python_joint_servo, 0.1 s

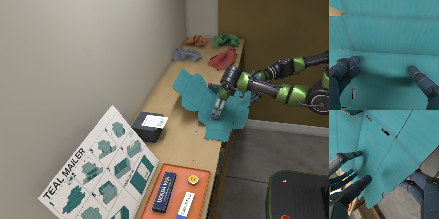R joints -13 -29 107 101 -24 71, 417 -62 896, 57 38 -73, -56 -47 -68, 47, tips 0 -32 146, 12 35 147, -12 31 146. L joints -16 5 91 35 -73 94, 542 39 881, 30 2 -95, -5 -100 -4, 89, tips 0 54 145, 12 -52 147, -12 -53 146. Torso joints 725. Base. Camera 388 1133 1674, 30 -76 -58, -95 -30 -10
right.servo_j([-0.234, -0.510, 1.863, 1.766, -0.411, 1.246])
right.gripper.move(0.047)
right.move_thumb(0.000, -0.032, 0.146)
right.move_index(0.012, 0.035, 0.147)
right.move_middle(-0.012, 0.031, 0.146)
left.servo_j([-0.283, 0.086, 1.592, 0.605, -1.280, 1.633])
left.gripper.move(0.089)
left.move_thumb(0.000, 0.054, 0.145)
left.move_index(0.012, -0.052, 0.147)
left.move_middle(-0.012, -0.053, 0.146)
torso.move(0.725)
base.move(0.000, 0.000, 0.000)

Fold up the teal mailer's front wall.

right.servo_j([-0.263, -0.501, 1.921, 1.618, -0.375, 1.411])
right.gripper.move(0.034)
right.move_index(0.012, 0.030, 0.146)
left.servo_j([-0.286, 0.086, 1.564, 0.602, -1.271, 1.620])
left.gripper.move(0.092)
left.move_thumb(0.000, 0.057, 0.145)
left.move_index(0.012, -0.053, 0.147)
left.move_middle(-0.012, -0.052, 0.148)
